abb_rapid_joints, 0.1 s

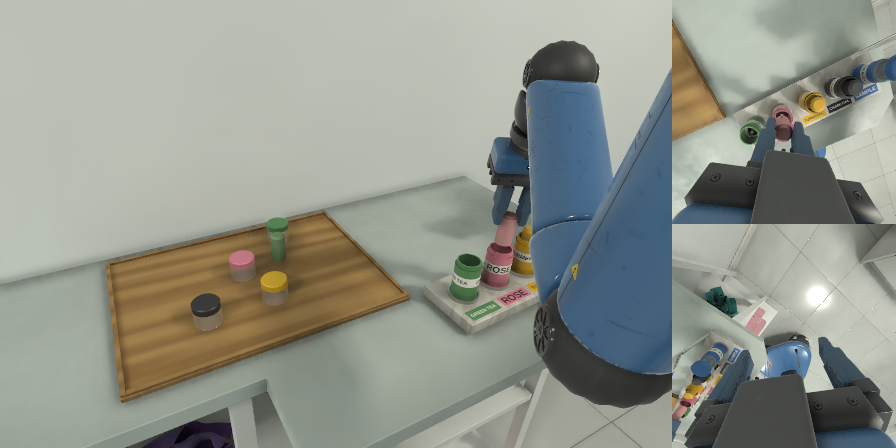R joints 0 38 77 0 -115 10, 637 -213 205, 0 0 -100, -17 -99 0, 94. L joints -6 6 116 -1 -108 4, 499 174 152, 25 -1 -97, -4 -100 0, 25. Torso joints 764. Base. Camera -103 397 475, 86 6 -51, 8 -100 1
T_ROB_R: MoveAbsJ [-0.2,38.2,77.1,0.0,-115.3,10.0], vmax, fine, tool0;
T_ROB_R: g_MoveTo 94.0;
T_ROB_L: MoveAbsJ [-6.2,6.3,115.6,-1.1,-107.6,3.5], vmax, fine, tool0;
T_ROB_L: g_MoveTo 24.7;
Set_torso [764.4];
Set_base [0.0,0.0,0.0];

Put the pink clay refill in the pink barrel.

T_ROB_L: MoveAbsJ [-6.0,6.2,115.0,-0.7,-107.2,3.1], vmax, fine, tool0;
T_ROB_L: g_MoveTo 22.8;
